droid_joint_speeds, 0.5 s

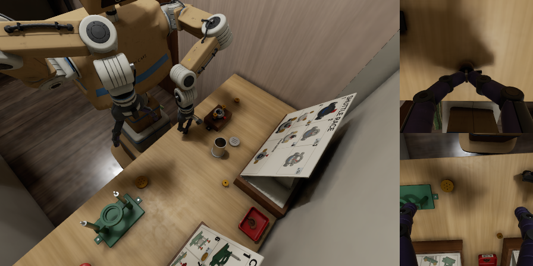R joints 146 16 -116 97 -76 50 75, 368 -177 285, 0 0 -100, 0 100 0, 126, tips 0 -74 146, 0 74 147. L joints 109 -4 -115 96 -63 14 -72, 348 51 39, 0 0 -100, 14 -99 0, 1, tips 0 9 147, 0 -8 148. Torso joints 441. Base. Camera 736 -299 832, -35 41 -85, 70 71 6

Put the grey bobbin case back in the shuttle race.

[0.00, 0.00, 0.00, 0.00, 0.00, 0.00, 0.00, 0.00, 0.000, 0.000, 0.000, 0.000, 0.000, 0.000, 0.10, 0.02, 0.04, 0.04, -0.02, 0.09, 0.20, 1.00, 0.000, -0.020, -0.008, 0.000, 0.024, -0.011, -0.001, 0.000, 0.000, 0.000]
